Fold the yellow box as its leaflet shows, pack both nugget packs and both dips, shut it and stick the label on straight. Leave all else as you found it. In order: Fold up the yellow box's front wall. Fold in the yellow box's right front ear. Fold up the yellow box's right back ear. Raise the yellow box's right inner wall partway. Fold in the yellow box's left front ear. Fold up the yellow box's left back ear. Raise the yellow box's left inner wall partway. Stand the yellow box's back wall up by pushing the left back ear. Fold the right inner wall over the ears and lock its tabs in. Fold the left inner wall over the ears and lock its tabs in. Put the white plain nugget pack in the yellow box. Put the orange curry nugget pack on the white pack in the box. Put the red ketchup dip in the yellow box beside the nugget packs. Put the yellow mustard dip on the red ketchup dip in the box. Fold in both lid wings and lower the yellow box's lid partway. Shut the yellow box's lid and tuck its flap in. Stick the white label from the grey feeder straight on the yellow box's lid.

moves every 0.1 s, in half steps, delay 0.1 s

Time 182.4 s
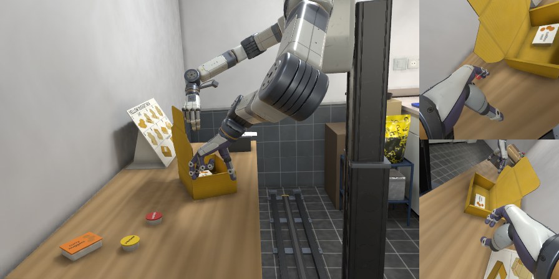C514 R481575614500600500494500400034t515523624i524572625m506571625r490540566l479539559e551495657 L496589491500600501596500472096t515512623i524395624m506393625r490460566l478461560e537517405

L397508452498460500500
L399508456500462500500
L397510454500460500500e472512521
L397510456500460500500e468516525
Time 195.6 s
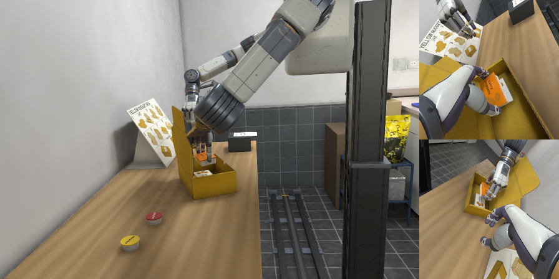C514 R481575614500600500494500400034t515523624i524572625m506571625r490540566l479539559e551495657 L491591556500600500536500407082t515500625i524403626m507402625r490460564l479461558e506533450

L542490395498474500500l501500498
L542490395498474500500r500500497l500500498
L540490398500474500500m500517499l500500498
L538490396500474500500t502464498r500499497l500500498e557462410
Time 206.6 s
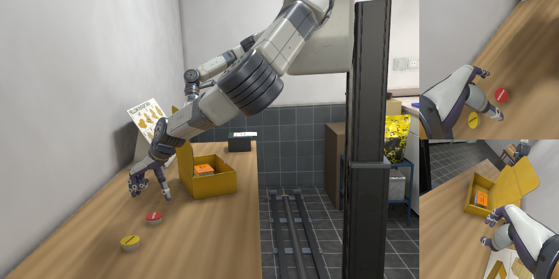C514 R481575614500600500494500400034t515523624i524572625m506571625r490540566l479539559e551495657 L451597485501600500588500453096t515512623i524395625m506394625r490460566l479461559e519515413

hold
hold
hold
L500502500
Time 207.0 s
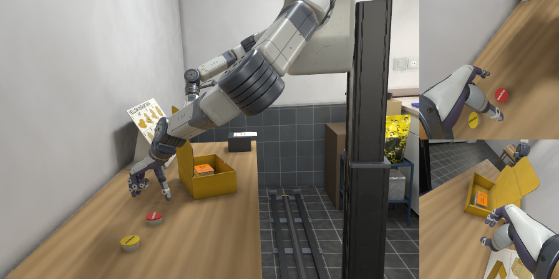C514 R481575614500600500494500400034t515523624i524572625m506571625r490540566l479539559e551495657 L451597485500600500588500453096t515512623i524395625m506394625r490460566l479461559e520515413

hold
hold
hold
hold
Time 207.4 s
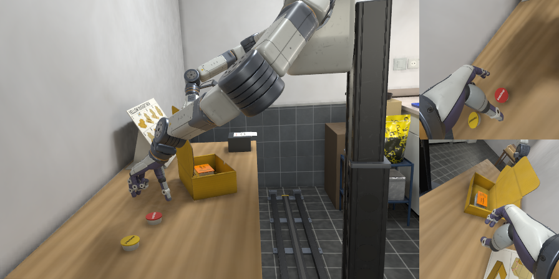C514 R481575614500600500494500400034t515523624i524572625m506571625r490540566l479539559e551495657 L451597485500600500588500453096t515512623i524395625m506394625r490460566l479461559e520515413

L498538500t500488501i500512501m500512500
L498574500
L500582500t500487501i500511500m500512500
L500562500t500496501i500499500m500502500
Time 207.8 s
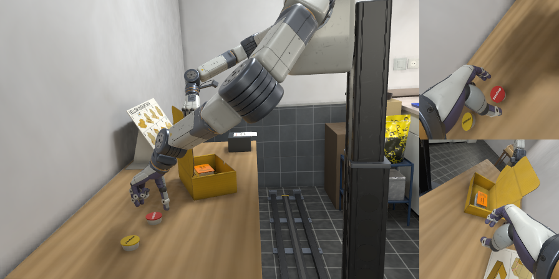C514 R481575614500600500494500400034t515523624i524572625m506571625r490540566l479539559e551495657 L451606485500600500588500453080t515501624i524407626m506405625r490460566l479461559e520519416

L500540500t500484500i500506500m500508499r500499498l500499499
L502526500t500495500i500502500m500503500r500499500l500499500
Lt500484499i500508500m500508500r500500498l500500499
L500504500t500507499i500499499m500499500r500500501l500500501
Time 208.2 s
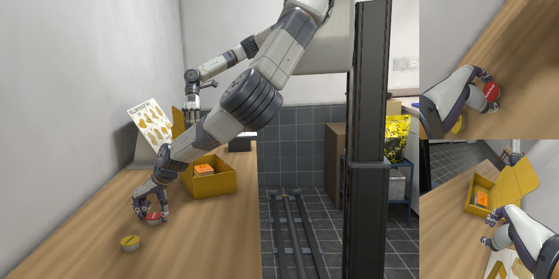C514 R481575614500600500494500400034t515523624i524572625m506571625r490540566l479539559e551495657 L451614485500600500588500453063t515490625i524411626m506411625r490459565l479460559e520524420

Lm500498500
hold
hold
Lt500494500i500506500m500505500
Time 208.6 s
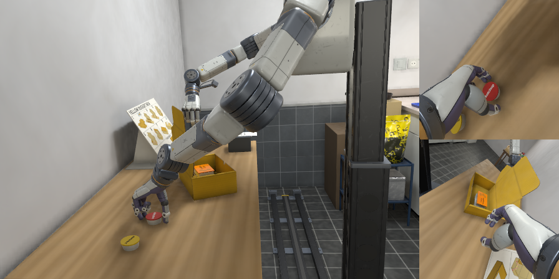C514 R481575614500600500494500400034t515523624i524572625m506571625r490540566l479539559e551495657 L451615485500600500588500453070t515496624i524411625m506410625r490459566l479461559e520524420

hold
Lt500494500i500506500m500505500
Lt500495500i500505500m500505500
Lt500496500i500505500m500505500
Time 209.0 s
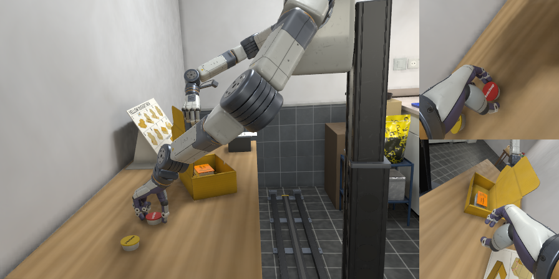C514 R481575614500600500494500400034t515523624i524572625m506571625r490540566l479539559e551495657 L451615485500600500588500453058t515489624i524417625m506416625r490459566l479461559e520524420

Lt500496500i500505500m500505500
Lt500496500i500505500m500505500
Lt500496500i500505500m500505500
Lt500496500i500504500m500505500
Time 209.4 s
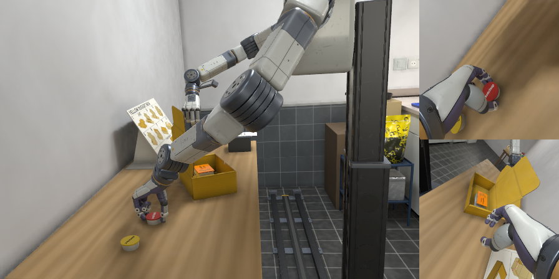C514 R481575614500600500494500400034t515523624i524572625m506571625r490540566l479539559e551495657 L451615485500600500588500453046t515484624i524424625m506423625r490459566l479461559e520524420

Lt499496500i500504500m500505500
Lt500501500i500499500m500505500
Lt500501500i500499500m500501500
Lt500494499i500502500m500501499
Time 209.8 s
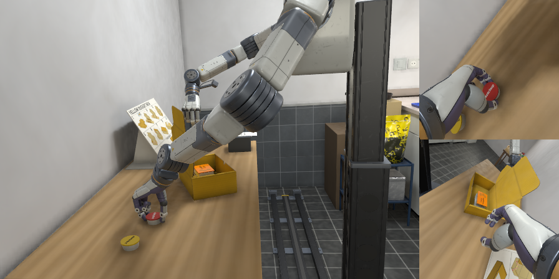C514 R481575614500600500494500400034t515523624i524572625m506571625r490540566l479539559e551495657 L451615485500600500588500453042t515484624i524426625m506428626r490459566l479461559e520524420

Lt501488499i500505500m500503499r500500497l500500498
Lt501486498i499506499m500505498l501500497
Li499506499m500506498r500500497
Lt500488498i499508499m500508498r500500497l501499498
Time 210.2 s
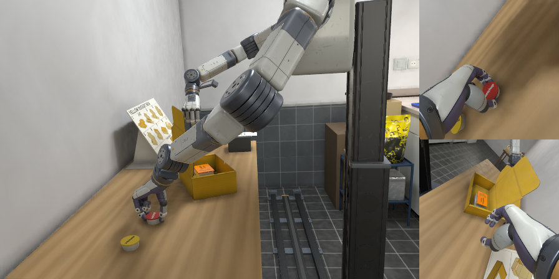C514 R481575614500600500494500400034t515523624i524572625m506571625r490540566l479539559e551495657 L451615485500600500588500453038t515480624i524427625m506427625r490459563l479461557e520524420

Lr500500497l501500498
Lr500500497l500500498
Lr500500497l500500498
hold
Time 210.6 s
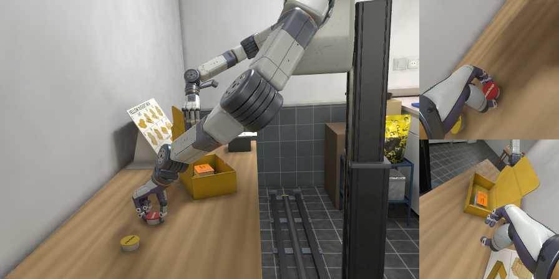C514 R481575614500600500494500400034t515523624i524572625m506571625r490540566l479539559e551495657 L451615485500600500588500453037t515480624i524428626m506428625r490459560l479460555e520524420

L500498500r500499497l500499498
L500488500
L500474500
L500450500t501487498r499499499l500499499
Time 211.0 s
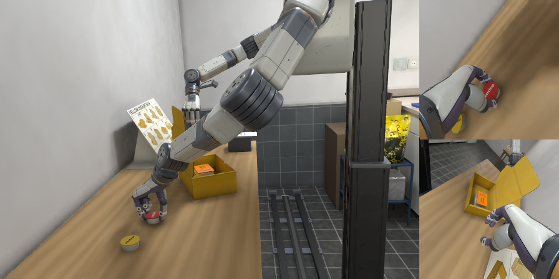C514 R481575614500600500494500400034t515523624i524572625m506571625r490540566l479539559e551495657 L451613485500600500588500453037t515480624i524428626m506428625r490459557l479459552e520524420

L506434501500498500500
L543440506500492500500e519474466
L583458510500486500500e539488464
L608468511500482500500e549496465
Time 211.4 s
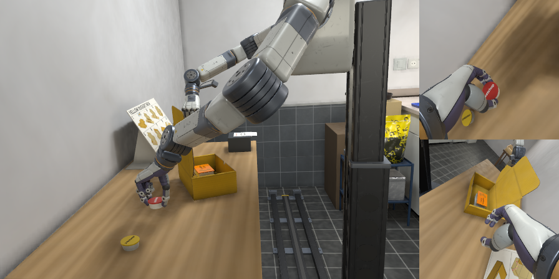C514 R481575614500600500494500400034t515523624i524572625m506571625r490540566l479539559e551495657 L457602486500600500590500456037t515480624i524428626m506428625r490458556l478458551e522519415

L610468513500480500500
L608468513500480500500
L606468516500482498500
L604470518500482498500
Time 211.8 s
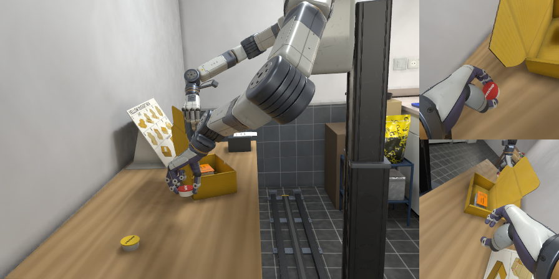C514 R481575614500600500494500400034t515523624i524572625m506571625r490540566l479539559e551495657 L479595489499600500595501469037t515480624i524428626m506428625r490458556l478458551e532519408

L605470524500482498500
L598472541500482500500
L584476560500482500500e520566544
L562484582500480498500e512592577
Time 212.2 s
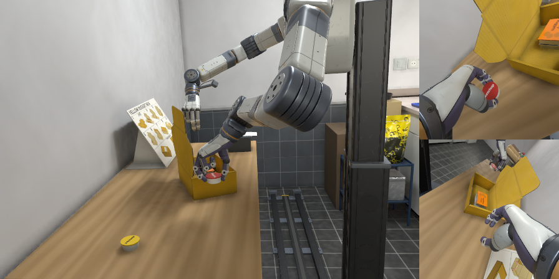C514 R481575614500600500494500400034t515523624i524572625m506571625r490540566l479539559e551495657 L500589495499600501598501482037t515480624i524428626m506428625r490458556l478458551e539523408

L534492599498482498500e502602604
L505498610498482500500e494598625
L483502612498482500500e487582632
L468508608500482500500e481564631
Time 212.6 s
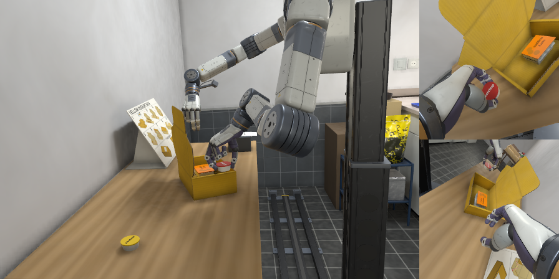C514 R481575614500600500494500400034t515523624i524572625m506571625r490540566l479539559e551495657 L505587516500600500600500495037t515480624i524428626m506428625r490458556l478458551e540543428

L460510602500482500500e478546627
L456510601500482500500e476532625
L457508597500482500500e478520619
L472504563500488500500
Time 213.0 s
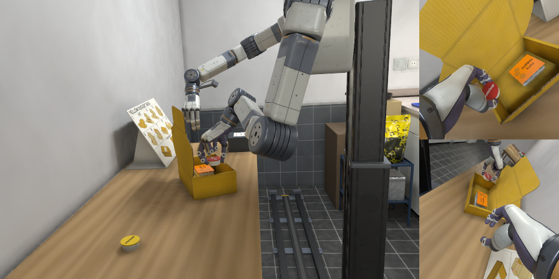C514 R481575614500600500494500400034t515523624i524572625m506571625r490540566l479539559e551495657 L497589537500600500600500509037t515480624i524428626m506428625r490458556l478458551e536553455

hold
hold
hold
hold
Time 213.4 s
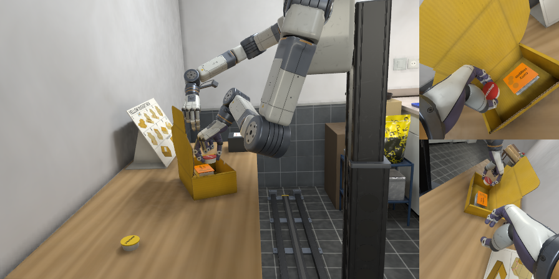C514 R481575614500600500494500400034t515523624i524572625m506571625r490540566l479539559e551495657 L494589543500600500599500512037t515480624i524428626m506428625r490458556l478458551e534554464

hold
hold
R500502502
R500500502 L500500500
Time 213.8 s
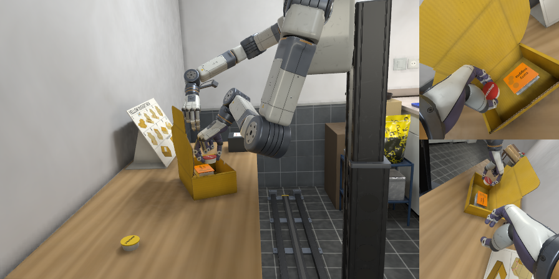C514 R481575614500600500494500400034t515523624i524572625m506571625r490540566l479539559e551495657 L494589543500600500599500512037t515480624i524428626m506428625r490458556l478458551e534554464

hold
hold
hold
L494534501
